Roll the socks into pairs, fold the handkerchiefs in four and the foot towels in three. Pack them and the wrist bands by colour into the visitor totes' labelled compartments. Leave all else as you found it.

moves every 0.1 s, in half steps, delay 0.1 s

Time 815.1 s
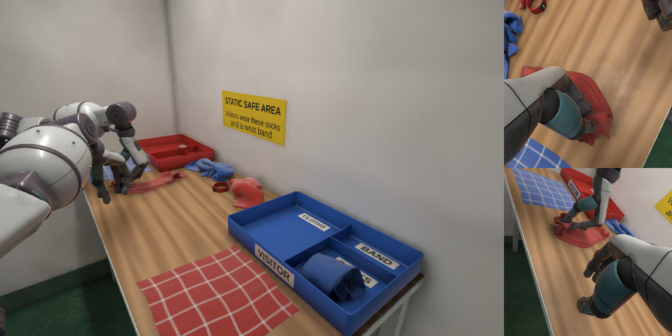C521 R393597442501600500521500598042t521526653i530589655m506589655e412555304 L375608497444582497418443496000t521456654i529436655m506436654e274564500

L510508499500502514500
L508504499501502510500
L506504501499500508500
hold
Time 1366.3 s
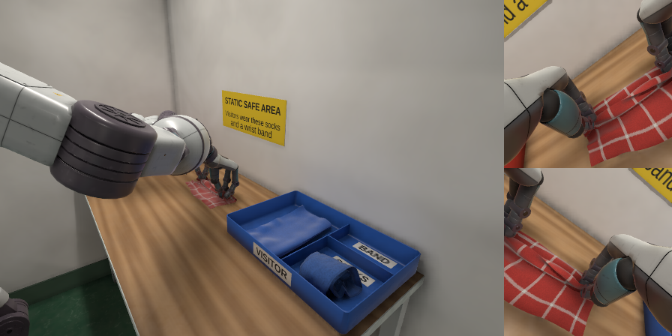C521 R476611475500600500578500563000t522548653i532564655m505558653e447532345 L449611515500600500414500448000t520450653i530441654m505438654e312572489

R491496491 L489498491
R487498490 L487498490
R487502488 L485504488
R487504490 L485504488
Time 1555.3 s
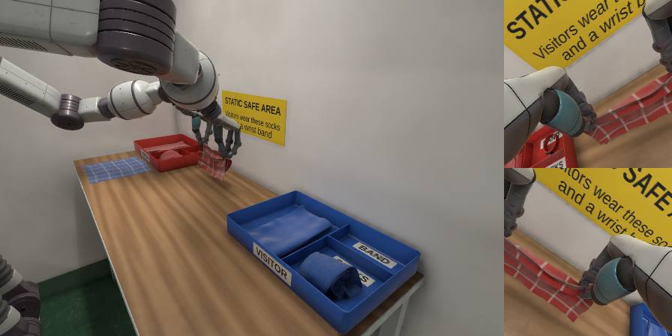C521 R477579498500600500577500564000t522547654i531563655m506559654e454490370 L448579538501600500418500443000t520453654i530438655m505441654e313550531

R502472500 L502472500
R502478500500502500500 L502478502500502500500
R498492500 L500490502
hold
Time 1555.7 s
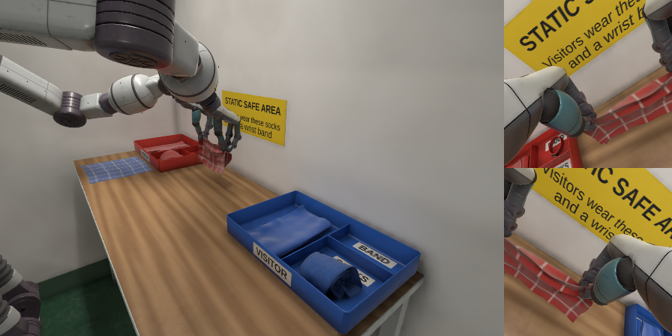C521 R477574498500600500577500563000t522547654i531563655m506559654e454488369 L448574538500600500417500444000t520453654i530438655m505441654e314548532

R500500500
hold
hold
hold
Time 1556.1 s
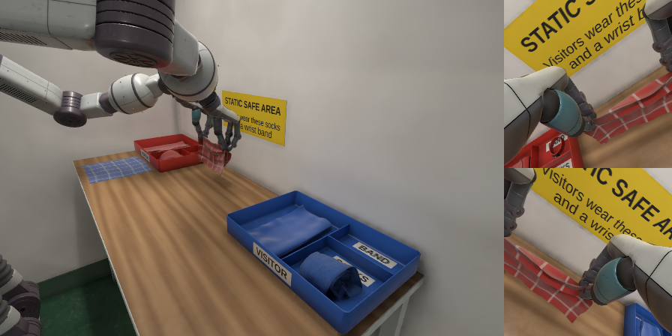C521 R477574498500600500578500563000t522547654i531563655m506559654e454488370 L448574538500600500417500444000t520453654i530438655m505441654e314548532

hold
R502500500 L502500500
hold
hold
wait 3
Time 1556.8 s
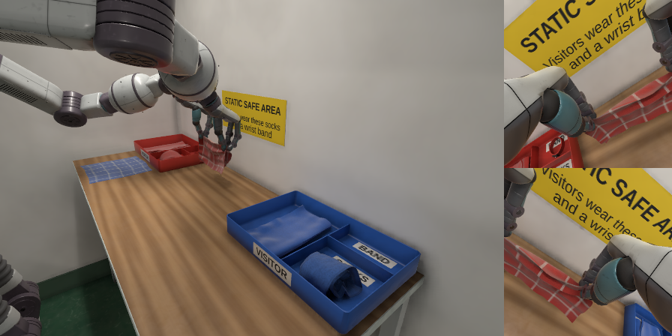C521 R477574498500600500578500563000t522547654i531563655m506559654e454488370 L448574538500600500417500444000t520453654i530438655m505440654e315548532

R498502498502500496500 L498502500503500494500
R498502498507500491500e501502488 L498502498507500489500
R497502496512500485500 L496502498510500485500
R494498497516500482500 L497498496512500481500
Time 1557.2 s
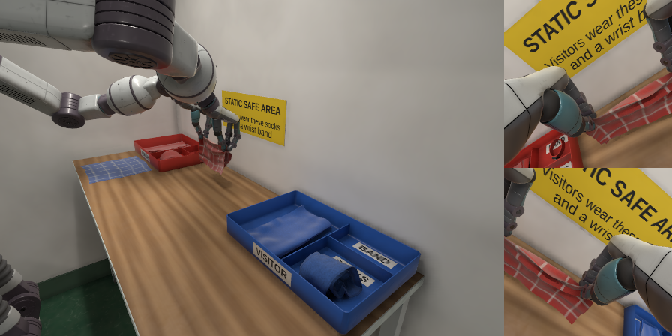C521 R477574498506600504577493563000t522547654i531563655m506559654e455489367 L448574538506600504417507445000t520453654i530438655m505441654e311551532

R494500497517500480500 L494500497515500478500
R494504497517500480500 L495502495515500478500
R495504495519500480500 L494502497515500476500
R494502497519500478500e495530475 L496502498517500476500
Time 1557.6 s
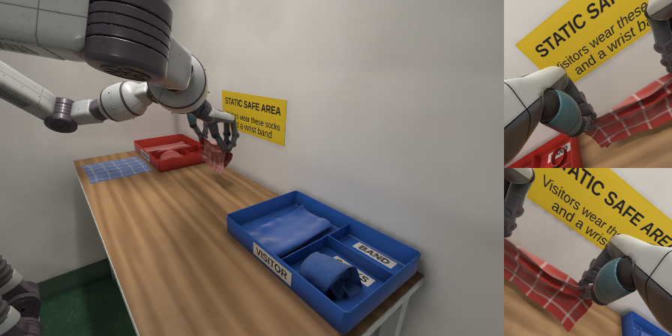C521 R477574498520597516575474561000t522547654i531562655m506559654e454495362 L448573538522596514420526446000t520453654i530438655m505440654e303556531

R497504496519500478500 L496506498517500478500
R496502498519500478500 L497504496515500478500e463522489
R494506497516500482500 L496504498513500477500
R496504500514500484500 L496504498512502481500
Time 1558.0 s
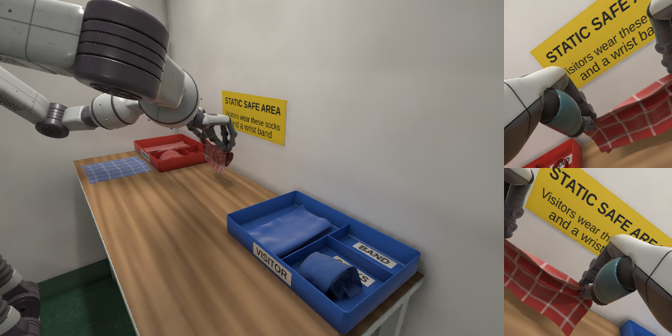C521 R476574498534590528570456557000t521547654i531562655m506559654e452502357 L448574538537590524426544450000t520453654i530438655m505440654e295561529

R498502500512500485500 L498502498510502485500
R498504498507500489500 L498502500507500489500
R500502498505500495500
L500502500502500498500
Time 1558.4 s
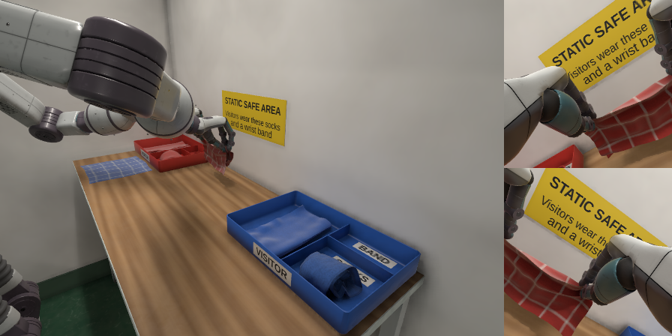C521 R476574498541585533566448554000t521547654i532562655m506559654e451506356 L447574538544585528429552453000t520453654i530438655m505440654e292564526

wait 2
L500500500
hold
R500500500
L502498500
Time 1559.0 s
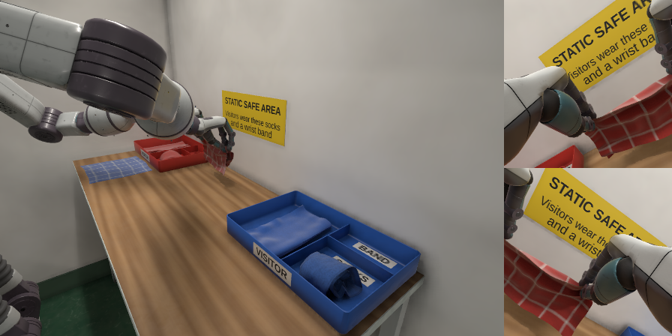C521 R476574498541585533566447554000t521547654i532562655m506559654e451506356 L447574537544585529429553453000t520453654i530438655m505440654e292564526

hold
hold
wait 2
R500502500 L500502502
R504508502500500498500e499500506 L502508502502500498500
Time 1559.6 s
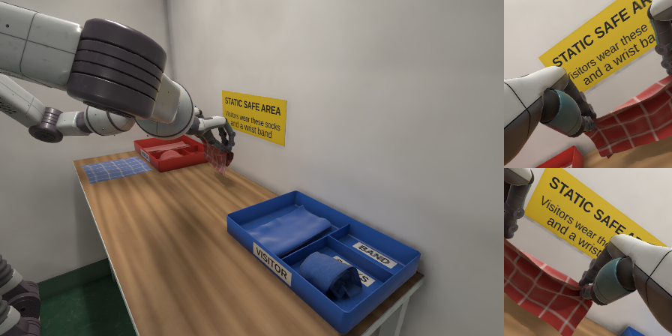C521 R476574498541585533566447554000t521547654i532562655m506559654e451506356 L448574538544585529429553453000t520453654i530438655m505440654e292563526

R505518505502500496500e499506508 L505518505502500496500
R509526507 L509526507502500496500
R509534507502500496500 L509534509502498496500
R509530507505500495500 L507532505505498495500
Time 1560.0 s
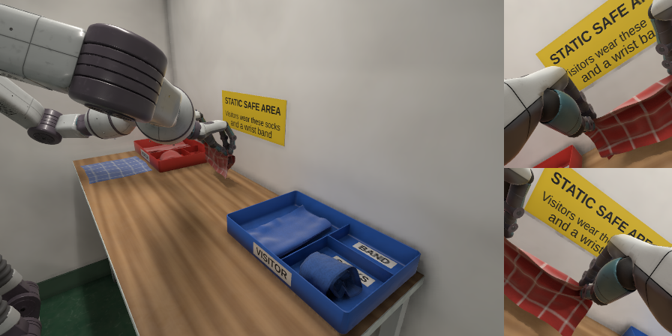C521 R479579499543584534565445553000t521547654i532562655m506559654e451509358 L449579539546584530430555454000t520453654i530438655m505440654e292566524

R500532502 L502532502505500495500
R491528493502500498500 L493528493
R482522486e495512493 L481522488
R474520479e495510489 L474520481
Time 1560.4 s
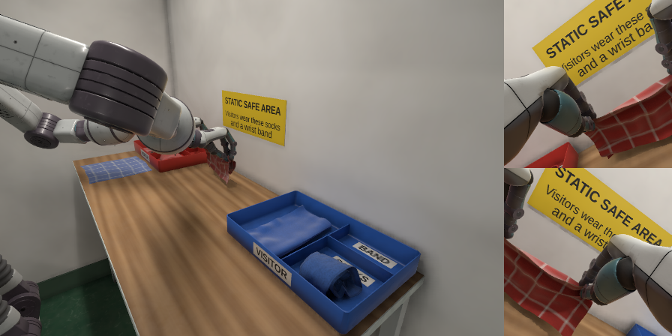C521 R477585498544582536564443552000t521547654i532562655m506559654e449513357 L448585538548582532432557455000t520453654i530438655m505440654e289569521

R472516479e496510485 L472516479
R471516476e496512485 L471516476e471510492
R468514478e498510486 L470514478e470508494
R470512478e498508486 L470514478e470508494
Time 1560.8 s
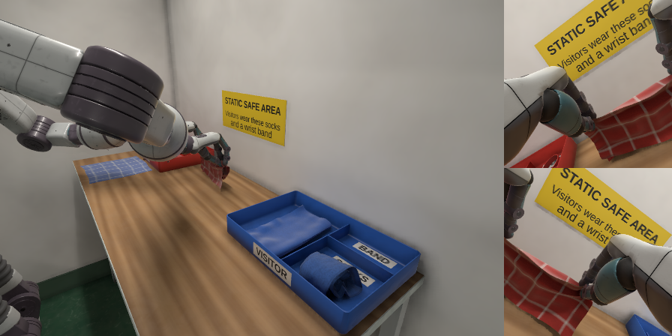C521 R471588493544582536564443552000t521547654i532562655m506559654e448515354 L442588534548582532432558455000t520453654i530438655m505440654e283571519

R470514478e495510487 L470516478e473510493
R472516479498500502500e495508487 L470516478498500502500e473508491
R470518478e495508489 L472518479e477506493
R472520480498500504500e495508491 L472520480498500504500e477506493
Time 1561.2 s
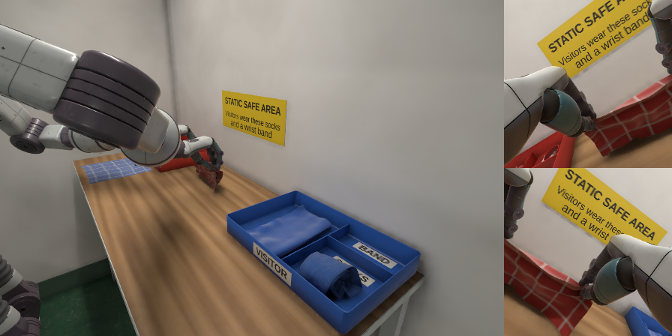C521 R465591489544583535564444552000t521547654i532562655m506559654e448517351 L436591529547582531432557454000t520453654i530438655m505440654e278573517

R472524480497500506500e497510492 L472524480497500506500e479506493
R476522483498500504500e497508494 L476522483497500506500e481504494
R476526481496500503500 L476526481495500505500e483504494
R476526483495500505500 L476526481e483504494
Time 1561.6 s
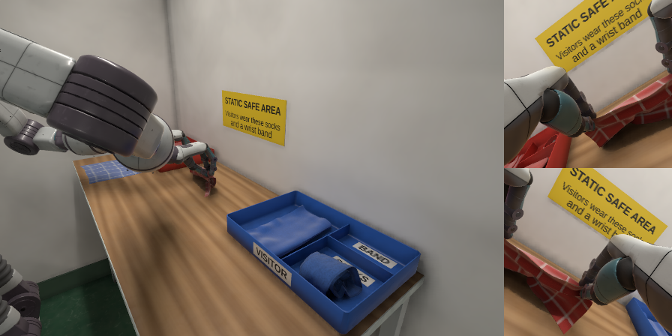C521 R459596485541585534566447554000t522547654i532562655m506559654e447519350 L430596525544585529429553453000t520453654i530438655m505440654e273574516

R476526483495500505500 L478526483497500506500
R478526483495500505500 L478528483497500506500
R478526483495500505500 L478526483495500505500
R478526483495500505500 L476526483495500505500
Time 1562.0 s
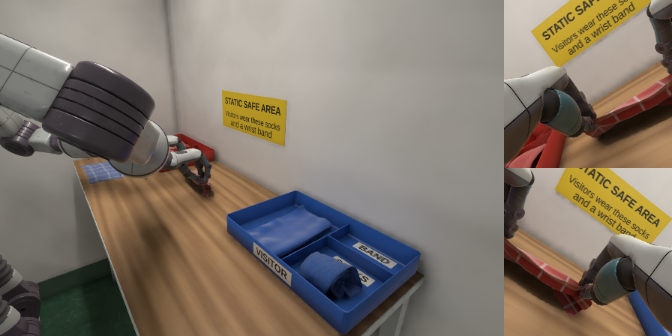C521 R454602482538587531568451555000t522547654i532562655m506559654e446521348 L425602521541587527428549452000t520453654i530438655m505440654e270575515

R478526483495500505500 L478524483495500505500
R480522483495500505500e498502498 L480524483495500507500
R482518486495500505500 L483520488497500508500
R487512490495500505500 L487514492497500506500
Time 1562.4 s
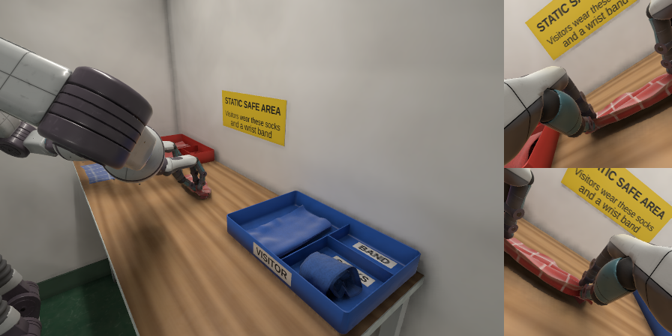C521 R450606478534590528569456557000t522547654i532562655m506559654e445522347 L421606518537589525426545451000t520453654i530438655m505440654e267575514

R489512493 L489512493
L495506495498500502500
hold
hold
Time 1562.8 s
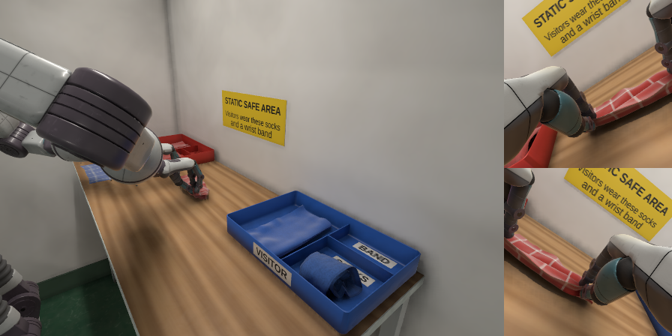C521 R448608477533591527570458557000t522547654i532562655m506559654e445522347 L420608517536590523425543450000t520453654i530438655m505440654e266575514

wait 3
L498500500
R498498500
L498500500
hold
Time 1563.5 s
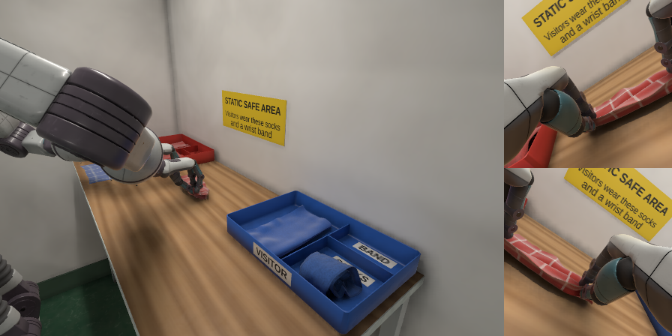C521 R448608477533591527570458557000t522547654i532562655m506559654e445522347 L419608517536590523425543450000t520453654i530438655m505440654e266575514

hold
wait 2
R500492500498502504500 L500492500498500504500
R500484500493502507500 L498482498495500507500
R500474500491500511500 L498474498493500511500
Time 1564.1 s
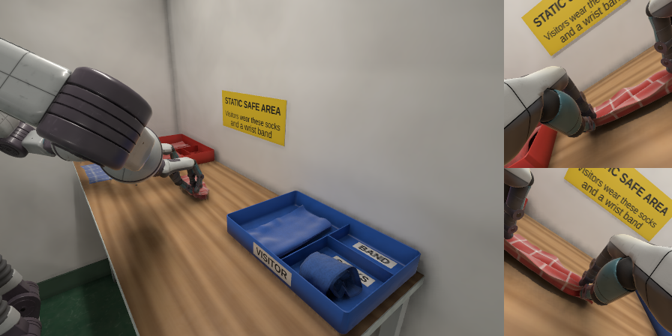C521 R448607477532591525571459557000t522547654i532562655m506559654e446521347 L419607517534591523424541449000t520453654i530438655m505440654e267574515

R498474498490500513500 L498472498490500515500e525482529
R498470498488500515500e516460504 L500468498490500517500e529480530
R498468500488500515500e515456506 L500464498490500517500e531480528
R500462502488500515500 L500462498490500517500e531480524
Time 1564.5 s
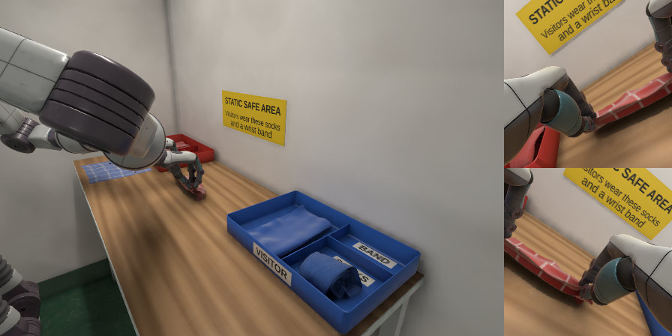C521 R447601476523596518574471560000t522547654i532563655m506559654e448513348 L418602516525595517421530447000t520453654i530438655m505440654e272571520

R496468498486500516500 L496468498488500517500e532482522
R498468498486500516500 L498468498488500517500
R498468498488500517500 L498468498488500517500
R498470498488500515500 L498468498490500517500
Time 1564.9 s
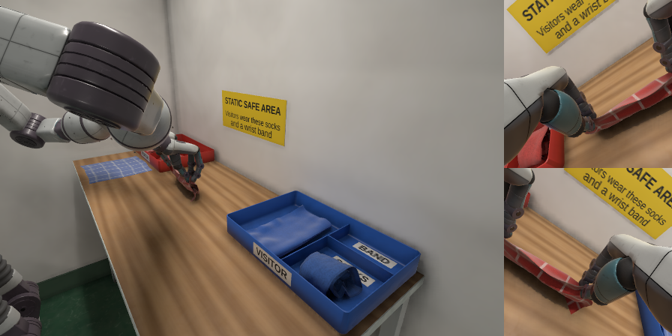C521 R446595476512599510577484562000t522547654i532563655m506559654e451506348 L417595515514599509418516445000t520453654i530438655m505440654e278567524

R498472498486500514500 L496472498490500517500
R496472500486500516500 L496472498488500517500
R496472500488500517500 L496472498488500519500
R496472498488500515500 L496474498488500519500
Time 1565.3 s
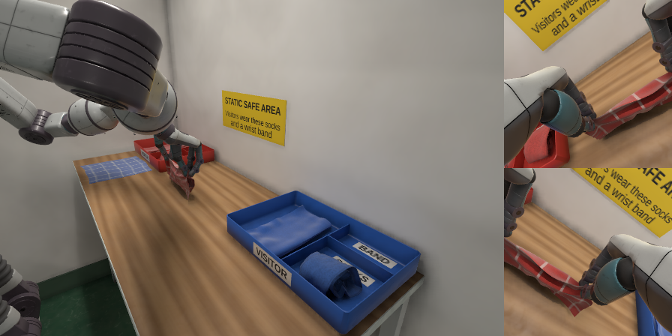C521 R445589475501600501578499563000t522547654i532563655m506559654e452500350 L416589514502600501417502445000t520453654i530438655m505440654e285564527

R498474496486500514500e506466513 L496474498490500517500
R496474498486500516500 L497472496490500517500
R496472498486500516500 L497472496490500517500
R494474497486500516500 L496476498488500517500
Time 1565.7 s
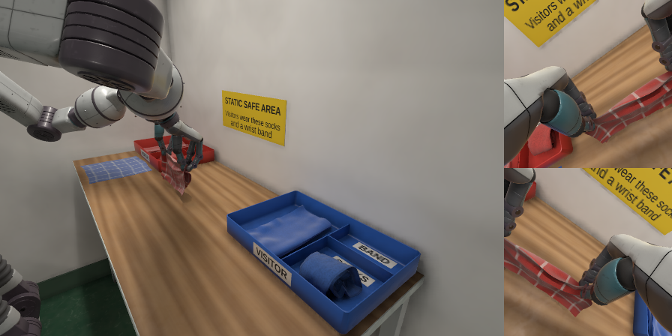C521 R443583474490599492577513562000t522548654i532563655m506559654e454494352 L415583513490599493417488445000t520453654i530438655m505440654e292562528

R498474498488500515500 L496474498488500517500
R498476498488500513500 L496476498490500517500
R498480498491500511500 L498480498492500515500
R498484500493500509500 L498484498493500511500
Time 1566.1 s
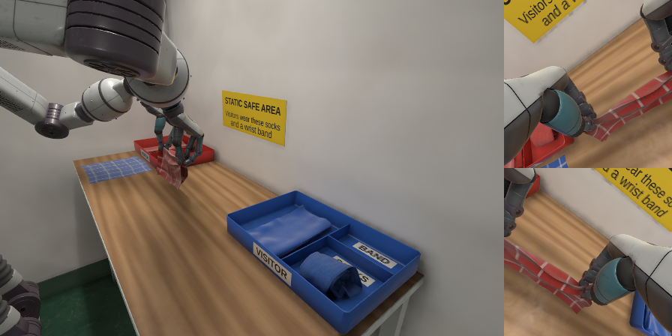C521 R442578473480597484575526561000t522548654i532563655m506559654e454490354 L413578512479597486420474446000t520453654i530438655m505440654e299559529

R498488498493500507500 L498486500495500507500
hold
R498498500498500502500
hold
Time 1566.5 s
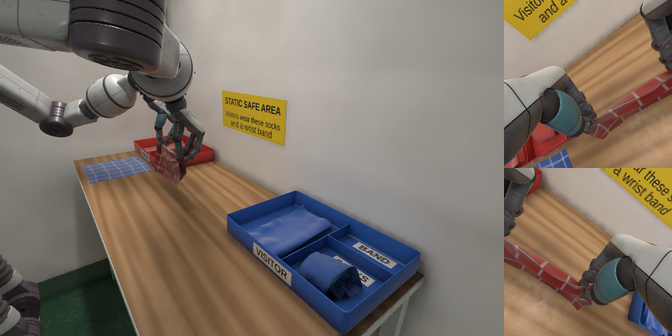C521 R442576472476595480574531560000t521548654i532563655m506559654e454489355 L413576512474595483421469447000t520453654i530438655m505440654e301558529

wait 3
R502500500
L502500500
R502500500
hold
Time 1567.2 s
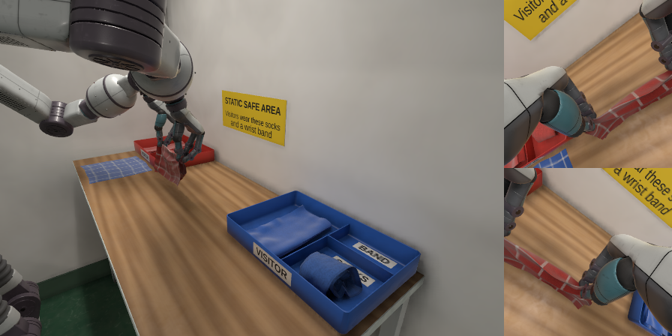C521 R442576472476595480574531560000t521548654i532563655m506559654e454489355 L413576512474595483421469447000t520453654i530438655m505440654e301558529

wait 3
R500502500 L500502500
R502508502 L500510500
R502518502500498500500 L500518500
R500528502e500506504 L502526502498502500500
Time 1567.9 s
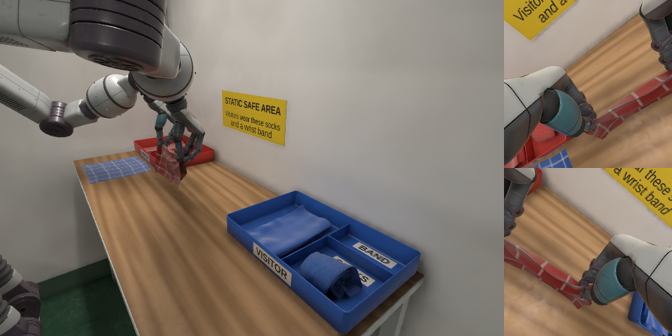C521 R442577473476595480574531560000t521548654i532563655m506559654e454490356 L413577512474595483421469447000t520453654i530438655m505440654e300559529

R500532502502498500500e500508504 L503532504498504500500
R505532505502496500500 L505534507
R509534507 L509534507500502502500
R517530512498498500500 L517528512
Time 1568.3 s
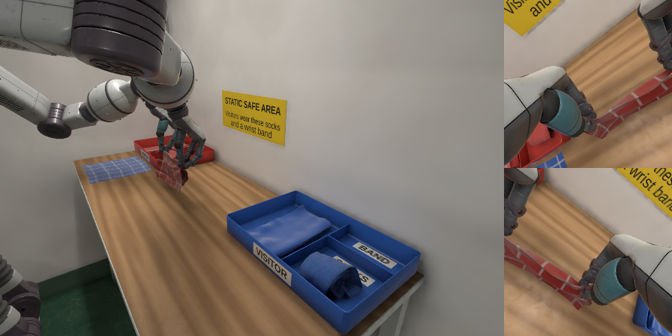C521 R443584473476595480572531562000t521548654i532563655m506559654e454493357 L414584513474595483420469449000t520453654i530438655m505440654e299560528

R522526515498500502500 L522526517500500502500
R526524517 L524524519498500502500
R526522519 L526522519498500502500
R528518521500500500500 L528518521
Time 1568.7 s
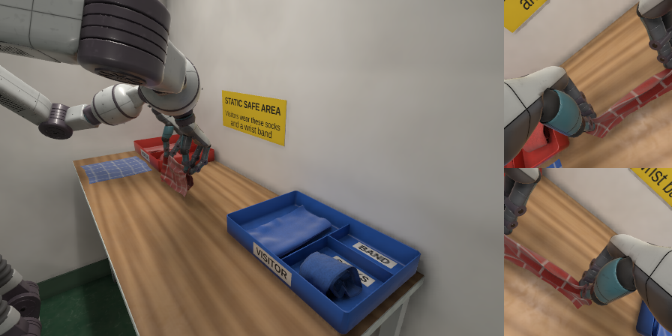C521 R447589476475594479572533561000t521548654i532563655m506559654e454495362 L418589516472594482420466450000t520453654i530438655m505440654e303560527

R528518521498500502500 L528518520500500502500e522490503
R528520520 L526520519
R526522519498500502500e499506526 L526522519500500502500
R526524517e497506526 L524526519498500502500
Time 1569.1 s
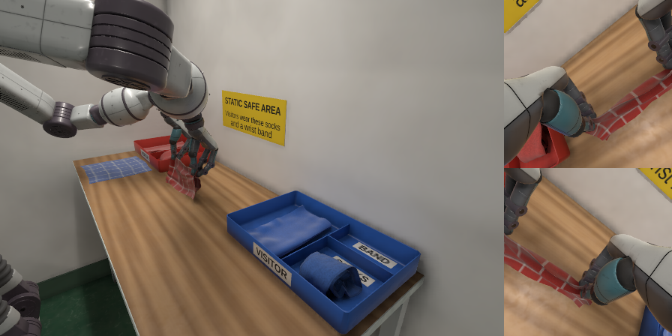C521 R453593481473594478571535561000t521548654i532563655m506559654e453497367 L424593520470594481421465450000t520453654i530438655m505440654e308558527

R524524519498500502500 L524526517498500502500
R524526517 L524524517
R524528517498500502500 L524526517500500502500
R524528517 L524526519500500502500
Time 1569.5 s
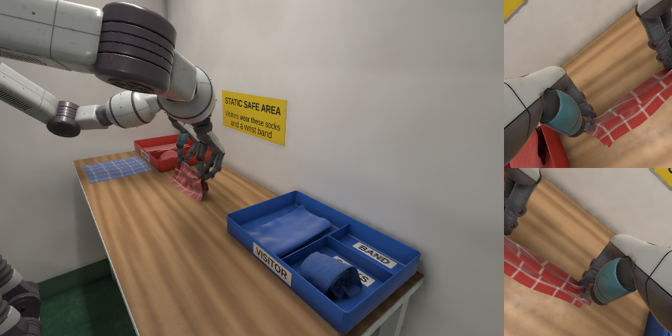C521 R458599484472593476571537560000t521548654i532563655m506559654e452500373 L429599524468593480421463451000t520453654i530438655m505440654e313557525

R524524519500500502500 L524526519498500502500
R524526519498500502500 L524526517498500502500
R524526517498500504500 L524526517498500504500
R522524515498500502500 L522522515
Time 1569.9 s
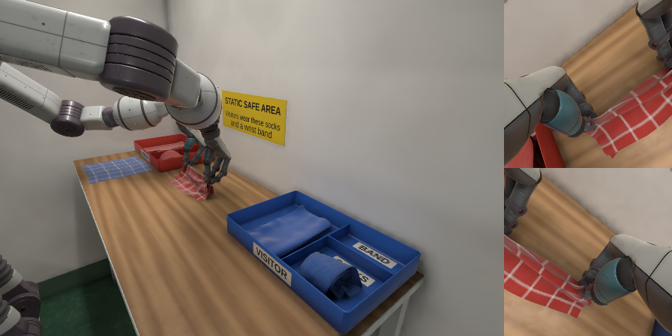C521 R463604488470592474570540560000t521548654i532563655m506559654e451504379 L434604528466592478422460451000t520453654i530438655m505440654e319556523

R519522512498500502500 L516522514500500502500
R513518510 L513516512500500502500
R509510507 L511510507
R505504505500500500500e499496510
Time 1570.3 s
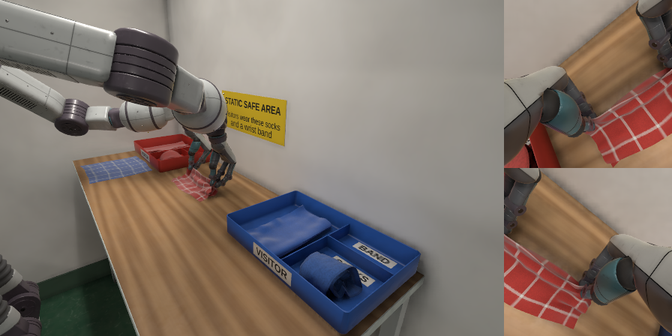C521 R467608491468591473569542559000t521548654i532563655m506559654e449506383 L438608530464590477423457452000t520453654i530438655m505440654e323554522

L500504500
R500500500
hold
hold
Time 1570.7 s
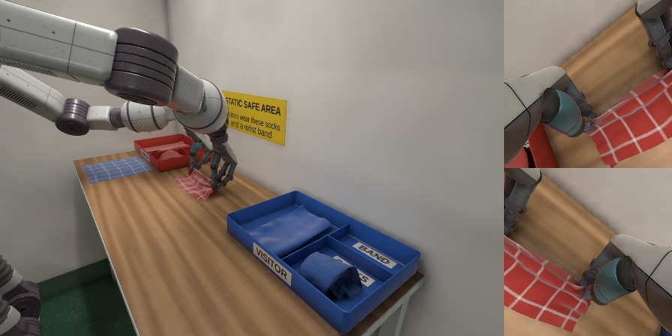C521 R467609491468591473569542559000t521548654i532563655m506559654e449506383 L438609530464591477423458452000t520453654i530438655m505440654e323554522

hold
hold
R498502500
hold
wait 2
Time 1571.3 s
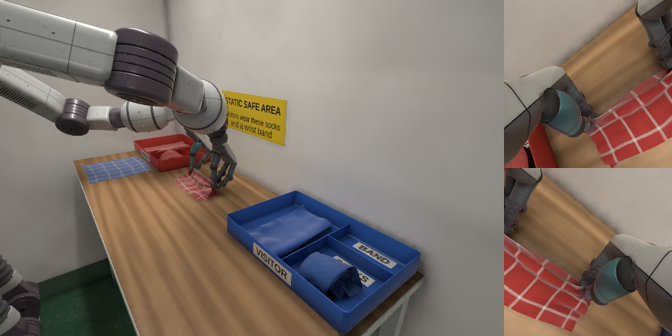C521 R467609491468591473569542559000t521548654i532563655m506559654e449506383 L438609530464591477423458452000t520453654i530438655m505440654e323554522

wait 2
R504500502t503531487i497480491m501494496 L502500502t505467486i498520491m501507496
R505500505t502513494i498496497m500507499 L505500505t503486494i499503498m500494499
R507500505t500488499i499516501m500523501 L507500507t501511499i499482501m500475503
R507500505t500477500i500524499m500527501 L509500505t501522500i499477500m500473501
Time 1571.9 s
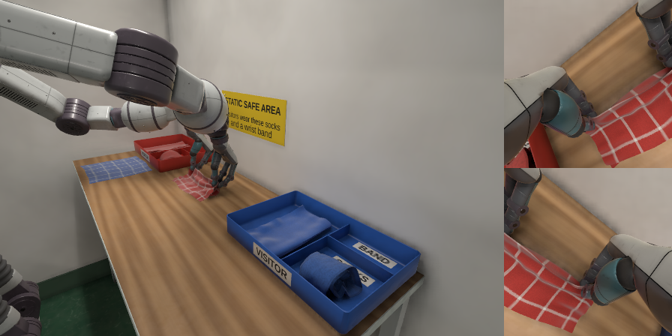C521 R468609491468591473569542559000t521548652i530567655m506568653e449506384 L439609531464591477423458452000t520451652i530433655m505431654e324554522

R509500505t501475500i500525499m500521501 L507500505t501526501i499478500m501479500
R507498505498500500500t500487500i500514499 L507500505t500514500i500487499
R507498505i500504500 L507500507t500503499i500495499
R507500507 L507498507t500499500
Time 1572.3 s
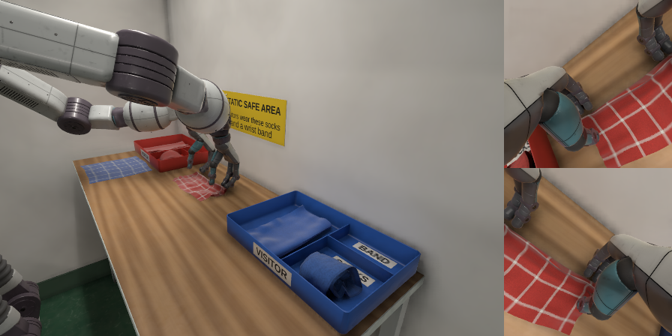C521 R469608493468591472569542559044t521526653i530590654m506589654e449506386 L440609532464591477423457452043t521474653i530411655m506410654e326553522

R509500505t500501500 L507498507
R507500505 L507500505
R507500505 L509500505
R507500505 L507500505
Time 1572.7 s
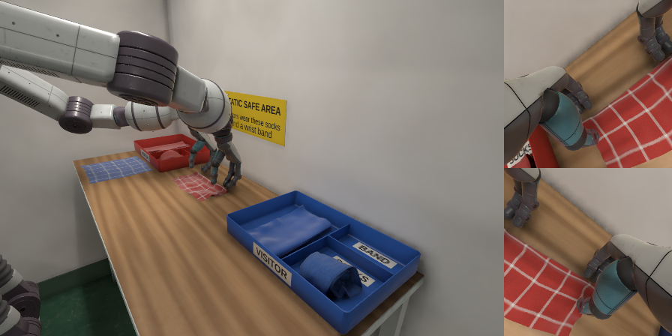C521 R471608494468591472569543559043t521526653i530590654m506589654e448506388 L442609534464591477423458452043t521474653i530411654m506410654e327552521

R507500505500502500500 L507500505
R505500505 L505500505
R503500504
L502500502
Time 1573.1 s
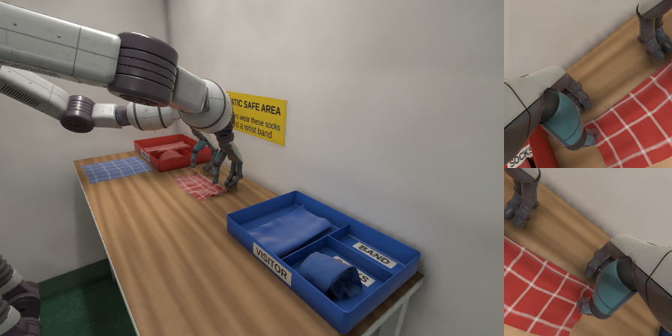C521 R472608495468590472569543558043t521527653i530590654m506589654e448507389 L443609534464591477423458452043t521474653i530411654m506410654e329551521

hold
hold
R502492500502500498500 L502492500502500498500
R504484502504498497500 L504484502502500496500
R506476503505498495500 L506476503505500495500
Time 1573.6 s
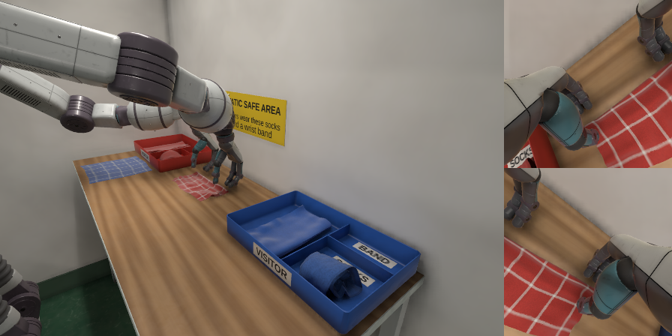C521 R473608495468591473569541559042t521527653i530590654m506589654e448506388 L444608535465591478423459452043t521474653i530411654m506410654e328551522

R504474502507500493500 L504474502505500493500
R502474500507500491500e511480479 L500474500505500491500
R498474500509500491500e511478477 L498474500505500489500
R496474500509500491500 L498476498507500489500
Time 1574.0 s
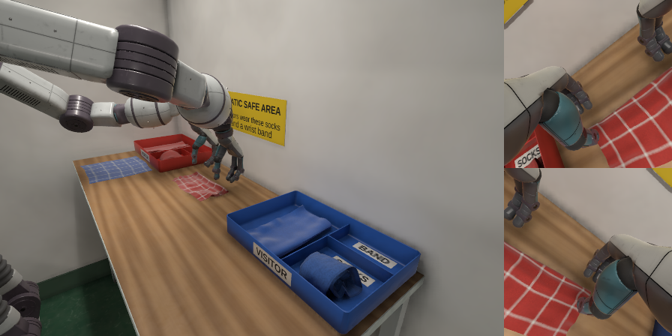C521 R474602495474594477571534561042t521527653i530590654m506589654e450502384 L445602535470594481421465450043t521474653i530411654m506410654e325552523

R497478496509500491500 L496476498507500489500
R497478496507500491500 L497478496507500489500
R495478495507500491500 L494478497507500489500
R496478498509500491500 L494480497505500491500
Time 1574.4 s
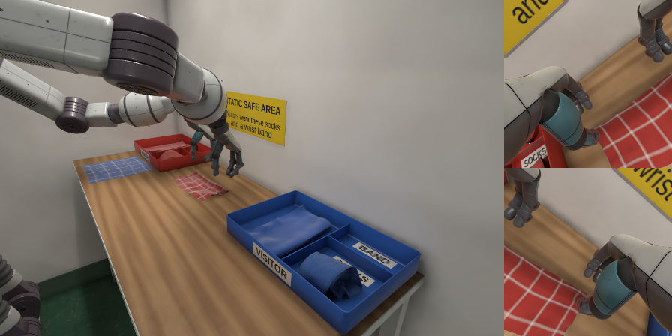C521 R473598495481597483573526563042t521527653i530590654m506589654e452500378 L444597535479597487418475448043t521474653i530411654m506410654e319554525

R496482498509500493500 L496482498505500491500
R496486500505500495500 L498486496
R498490498502500496500 L498490498502500496500e489498509
hold
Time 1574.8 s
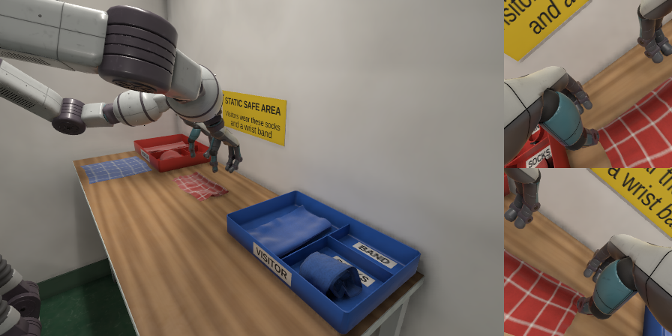C521 R473594495486598488575518564042t521527653i530590654m506589654e452499374 L444594534484598490417481448043t521474653i530411654m506410654e316554526

hold
hold
R500498500
R498498500500498498500t500499500i500501500m500501500 L500498500500502500500t500501500i500499500
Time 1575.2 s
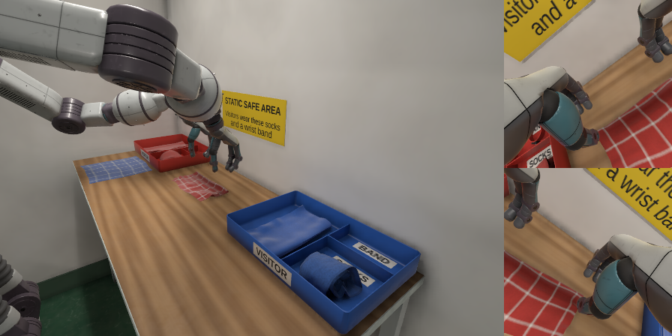C521 R473594495486598488575518564042t521527653i530590654m506589654e453499374 L444594535485598491417482448043t521474653i530411654m506410654e316554527

R496500498502492498500 L500498500500508498500
R493498495502486498500 L500498500500514496500
R491498491502480498500 L500498500500520496500
R489496491504476498500e505490478 L500496500500524496500
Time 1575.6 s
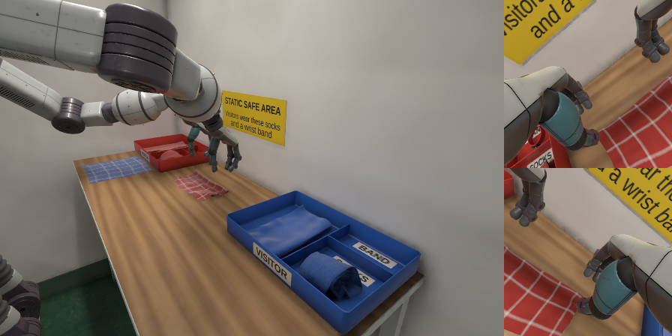C521 R472593494489599488570516569044t521526653i530590654m506590654e453498372 L444593534486599492413484454044t521474653i530410654m506410654e315554528

R487496488504472498500e505488474 L502496500500528496500
R485496488504470498500e503492474 L500498500500528496500
R488496486504470498500e501494474 L500496500500530496500
R487496488504472498500e501492476 L500494500501530494500
